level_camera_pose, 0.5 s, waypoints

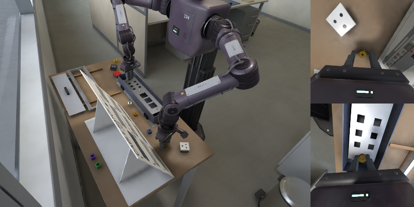R -125 769 1057, -1 100 0, -66 0 -75, 22. L 98 808 567, 0 100 0, -66 0 -75, 42. Base. Camera 830, 4 69 73, 100 -6 0
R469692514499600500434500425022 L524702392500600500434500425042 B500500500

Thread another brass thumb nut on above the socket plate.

R469693514501600500434501425000 L524703392500600500434500425042 B501500500
